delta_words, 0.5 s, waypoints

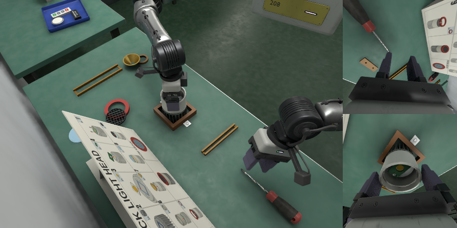R -36 609 499, 0 100 0, 0 0 100, 94. L 184 597 245, -37 91 -21, -93 -37 1, 38. Base. Camera 1537, -6 82 57, 100 7 0

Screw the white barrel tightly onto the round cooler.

R right 1 ccw 54 L right 0 B500500500
